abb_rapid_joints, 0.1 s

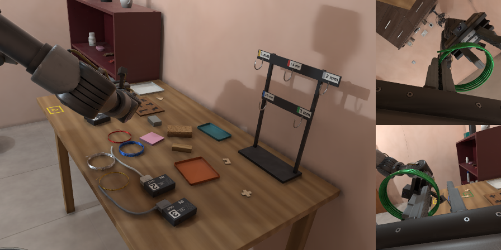R joints 49 28 -90 72 7 47 54, 529 -6 1070, 3 100 9, 100 -3 0, 32. L joints 24 20 -38 75 -58 29 131, 457 -1 1028, 0 -100 1, 50 0 86, 3. Torso joints 946. Base. Camera 121 -1048 1462, 55 70 -46, 81 -59 7
T_ROB_R: MoveAbsJ [49.0,27.7,-89.5,72.4,6.5,47.2,54.1], vmax, fine, tool0;
T_ROB_R: g_MoveTo 32.1;
T_ROB_L: MoveAbsJ [24.2,19.8,-37.9,75.2,-57.6,28.6,131.3], vmax, fine, tool0;
T_ROB_L: g_MoveTo 3.3;
Set_torso [945.6];
Set_base [0.0,0.0,0.0];

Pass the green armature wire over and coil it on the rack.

T_ROB_R: MoveAbsJ [49.0,27.7,-89.5,72.4,6.5,47.3,54.1], vmax, fine, tool0;
T_ROB_R: g_MoveTo 0.1;
T_ROB_L: g_MoveTo 0.3;
